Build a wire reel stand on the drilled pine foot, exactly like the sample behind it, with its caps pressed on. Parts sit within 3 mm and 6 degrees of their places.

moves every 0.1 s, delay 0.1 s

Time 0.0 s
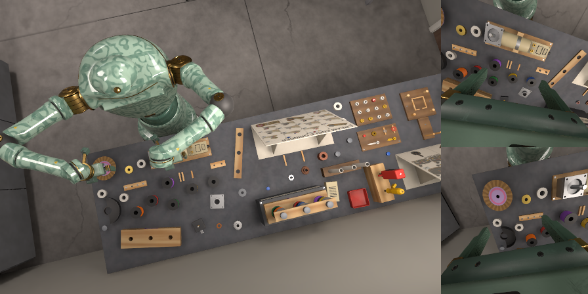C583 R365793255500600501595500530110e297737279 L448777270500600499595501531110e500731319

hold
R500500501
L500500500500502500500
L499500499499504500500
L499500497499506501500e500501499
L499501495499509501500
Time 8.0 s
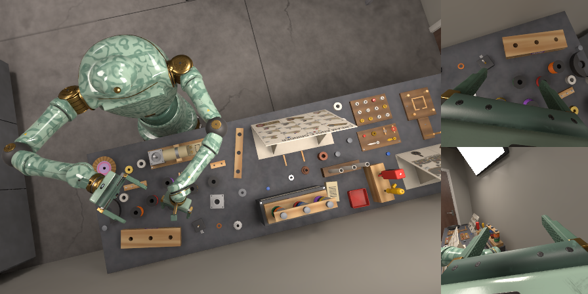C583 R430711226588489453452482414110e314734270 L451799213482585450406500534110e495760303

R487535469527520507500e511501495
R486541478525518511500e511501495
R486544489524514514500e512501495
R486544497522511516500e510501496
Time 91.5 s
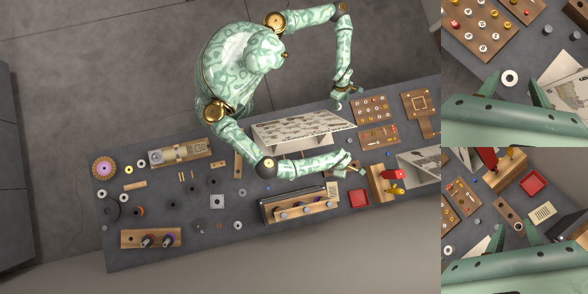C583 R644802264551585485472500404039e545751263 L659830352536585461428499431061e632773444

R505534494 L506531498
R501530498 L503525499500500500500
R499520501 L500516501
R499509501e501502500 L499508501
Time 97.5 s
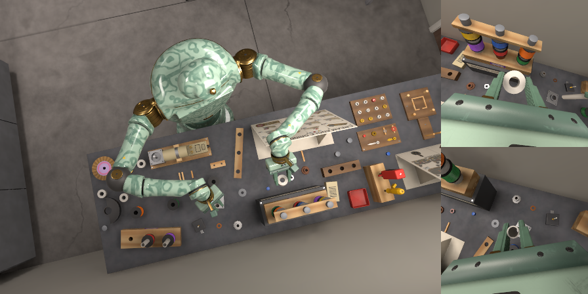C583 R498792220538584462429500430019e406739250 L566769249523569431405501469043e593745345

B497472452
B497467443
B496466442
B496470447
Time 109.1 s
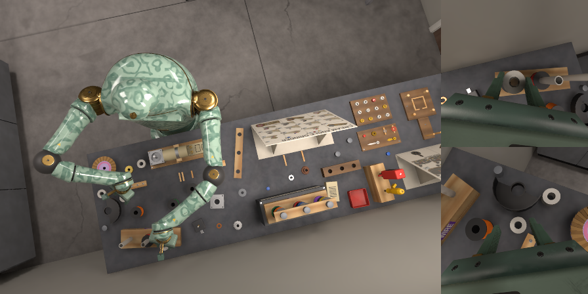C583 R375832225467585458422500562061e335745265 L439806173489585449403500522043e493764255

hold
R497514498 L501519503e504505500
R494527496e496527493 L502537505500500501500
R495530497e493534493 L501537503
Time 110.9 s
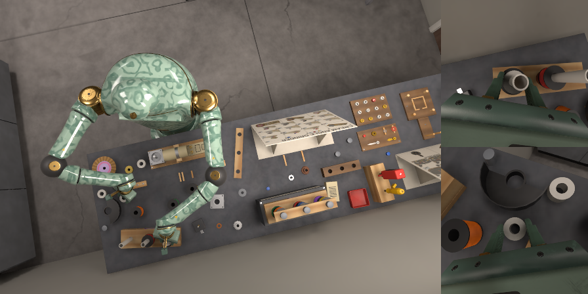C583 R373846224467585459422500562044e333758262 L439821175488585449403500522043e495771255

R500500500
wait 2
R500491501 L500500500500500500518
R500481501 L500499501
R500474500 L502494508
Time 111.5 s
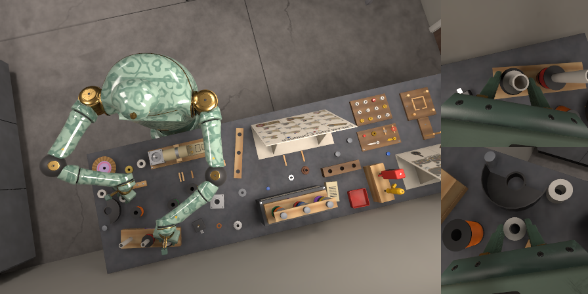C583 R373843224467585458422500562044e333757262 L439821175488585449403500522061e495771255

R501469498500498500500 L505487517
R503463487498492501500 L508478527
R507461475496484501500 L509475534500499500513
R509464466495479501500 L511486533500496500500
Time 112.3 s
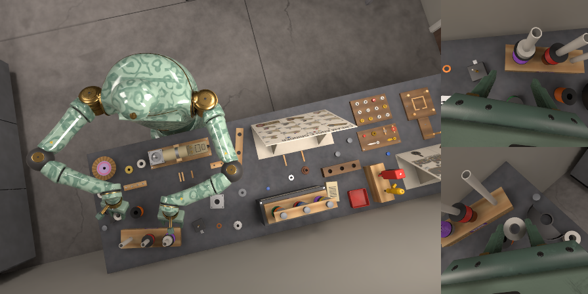C583 R379815202488580442402502522044e325749268 L447816198495585447400500509074e512764260

R512470463494475501500 L521516545501485500500
R510475468495479501500e499502500 L521516544501485499500
R507481475496483500500 L521516544501484499500
R505486484497489500500 L521516545500484499500
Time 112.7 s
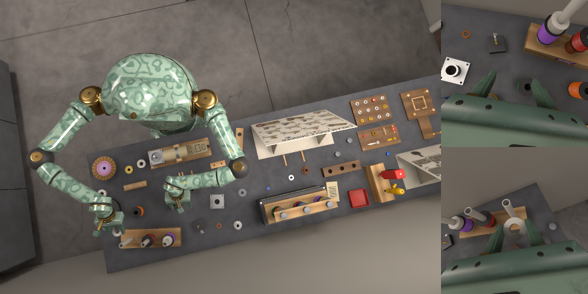C583 R384804187508576435401500489044e324751268 L455823217506585447401499487074e519762264

R503493492498494500500 L520516544500485499500
R502497497 L518514538501487499500
R500499499 L514510529501490499500
L508505517500494499500
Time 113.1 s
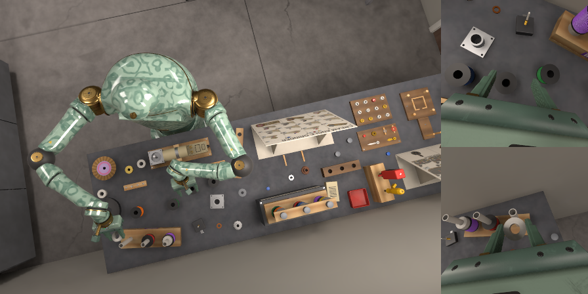C583 R385801183513575435402500480044e324752268 L462829235517585450406499467074e521760265

L503502508
L501501503501499500500
L501500501501499500500
L501500501
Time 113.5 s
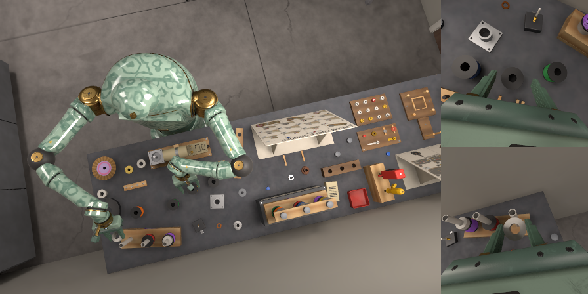C583 R385801183513575435402500480044e324752267 L464830238519585451407500463074e521759265

hold
hold
hold
R503501491496499499500
R505502481492499498500
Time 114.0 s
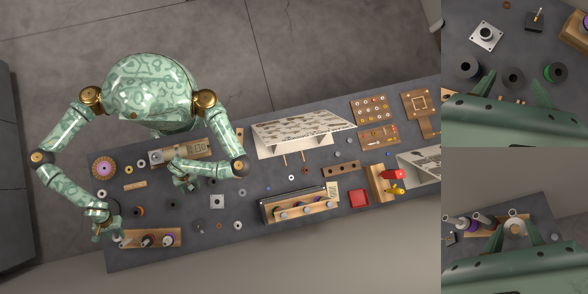C583 R385801183513574434402500480044e324752267 L464830238520585451407500463074e521759265

R506503478490500498500
R505503480491500498500
R503503487494500499500
R501504495497500499500
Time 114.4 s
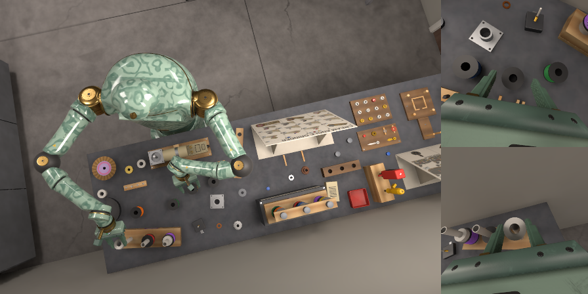C583 R387803174515565426402500480044e327757265 L464830238520585451407500463074e521759265

R501502498
R501501497501500500500
R501502498505500501500
R501503500510500502500
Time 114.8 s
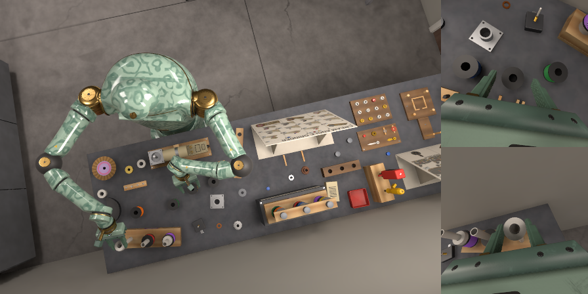C583 R387805172515566426402500480044e328759264 L464830238520585451407500463074e521759265

R500503500513500503500
R501503500514500503500
R501504500514500503500
R500505501513500503500
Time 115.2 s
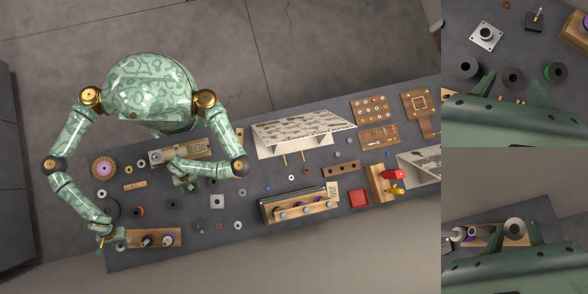C583 R387806172512579440402500480044e334757262 L464830238520585451407500463074e521759265

R500503501508500501500
hold
hold
R500509501 L500513496
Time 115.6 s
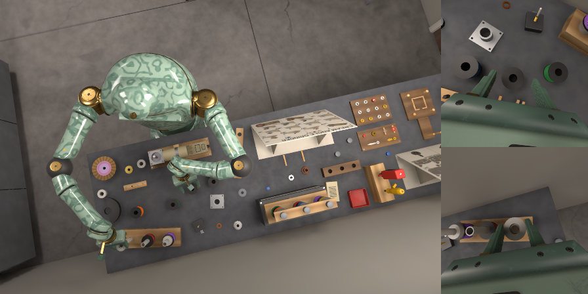C583 R387808172511585448402501480044e340757260 L464830238520585451407500463074e521759265

R500520501e499505500 L501526492
R500530500 L501530493
R500534501 L500526498
R500537501 L500518501
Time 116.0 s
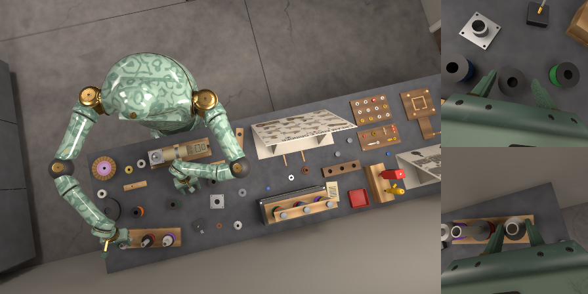C583 R388818172511585448402500480044e340760259 L464841235520585451407500463074e520766264

R499537500 L500509501499500500460
R500534500 L500503501500500500460
R500529501 L500500501500500501460
R500519501 L500500501500500500490
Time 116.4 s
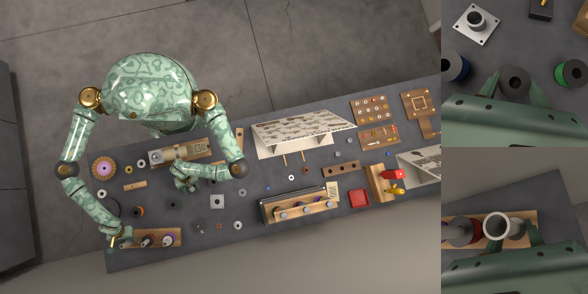C583 R387834172511585448402500480044e340769258 L464844235520585451407500463057e519770263

R500510500 L500500501500500500490
L500500500500500500490
hold
hold
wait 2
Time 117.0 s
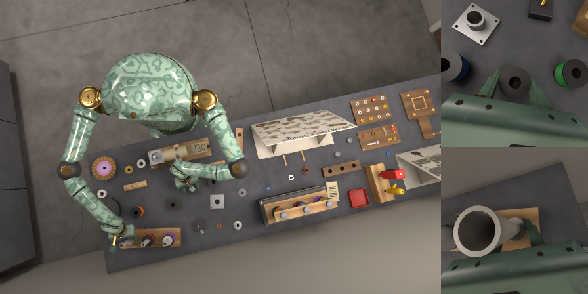C583 R387838172511585448402500480044e341772258 L464844235519585451407500463057e520770263

R500500501500500500517 L500491501
R500499502 L501482501
R498495508e493491502 L500475500
R497487516 L498471498500501500500
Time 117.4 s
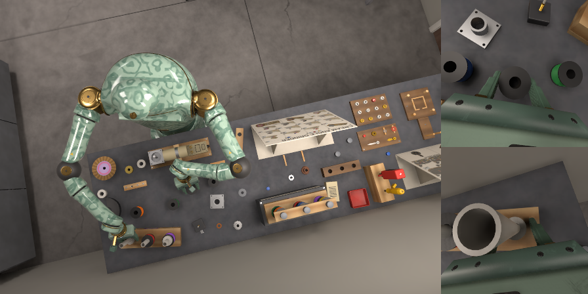C583 R387838173511585448402500480061e341772258 L464840235519585451407500463057e520767264

R494478527 L493467487499505499500
R492473535 L488465476497509500500
R487483533500499501500 L484468468496512500500
R482496528 L482472464496514500500
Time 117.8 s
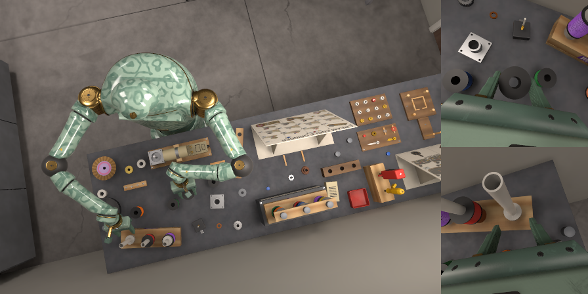C583 R384828185511584447402500480061e330764262 L461826228515584447404499472057e521760265

R474502530 L480474462495514500500
R468503536501499500500 L480474462495515501500
R466503540 L480473463495515501500e493499497
R467503540501499500500 L480473463495514500500e492499496
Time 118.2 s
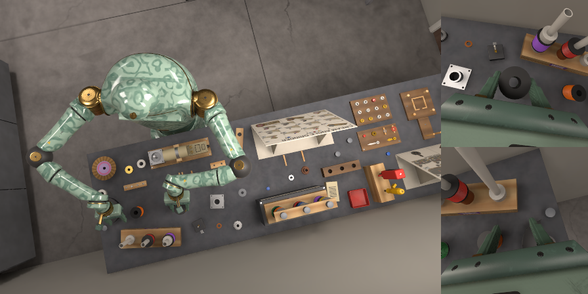C583 R372829199511584448402500478061e315762271 L453814211503580441400499493057e520759264

R467504540 L480473462495515500500e489499495
R466504540500499500500 L481475463495515501500
R466504540500498500500 L484478469495512501500
R467503539 L487482477496509500500
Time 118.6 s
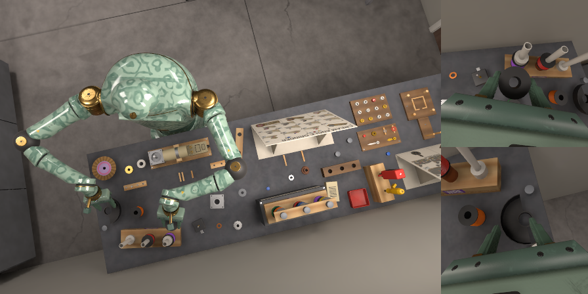C583 R358830216512584447403500477061e299764287 L445804194490577436401499515057e515759262

R472503533 L491488485497506500500
R478503525501499501500 L495494493498503501500
R487502515 L499497497499502501500
R495500507 L500498499
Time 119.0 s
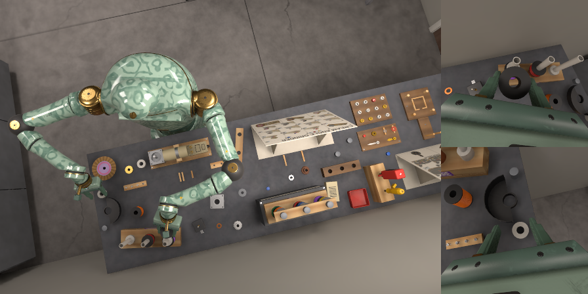C583 R346832228513584448403500475061e289768304 L442799189485574435403500522057e512759261

hold
R499500501
hold
hold
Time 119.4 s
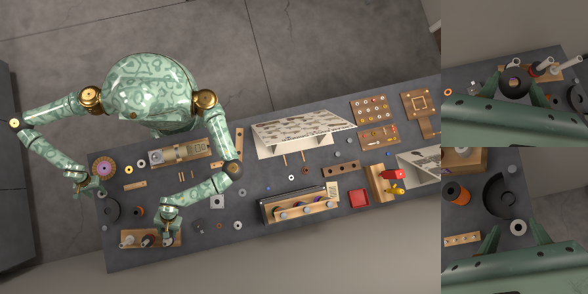C583 R346832229513585448403499475061e288768306 L442799188484574435403500523057e512759261

hold
L497501488496500501500
L493502475492500502500
L492503471491500502500
R500499500 L492503474491500502500
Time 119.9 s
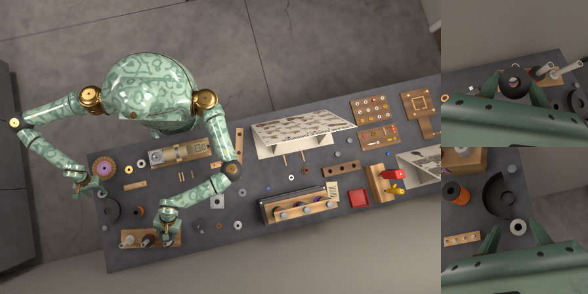C583 R346832229513585449403499475061e288768306 L441800183484571431403500523057e510762260

L495504484
L498504494497500501500
L499503498
L500501498500499500500
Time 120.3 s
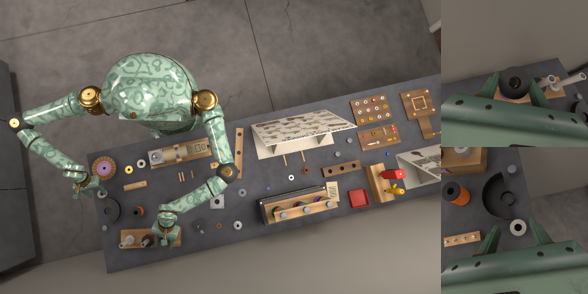C583 R346832229513585449403499475061e288768306 L439802175482564425403500523057e507766258

L500501498505499498500
L500502499510500497500
L500503500513500497500
L500503501514500496500
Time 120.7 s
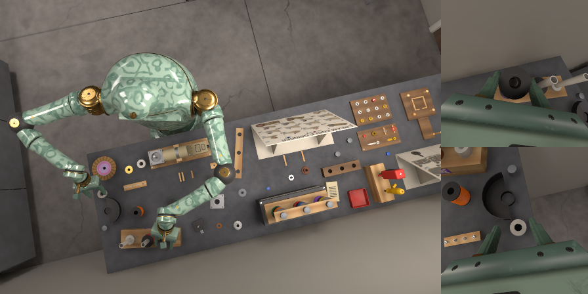C583 R346832229513585448403499475061e288768306 L439803174484570430403500522057e503765257

L500504501514500496500
L499504500512500497500
L500502500507500498500
hold
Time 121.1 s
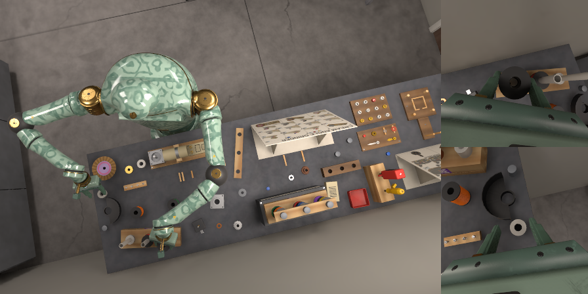C583 R346832229513585449403499475061e288768306 L438806174488584447403500523057e495763255

hold
L500499501
L500499501
R500507499 L501507501
R499521497500500499500 L502522502e504508500
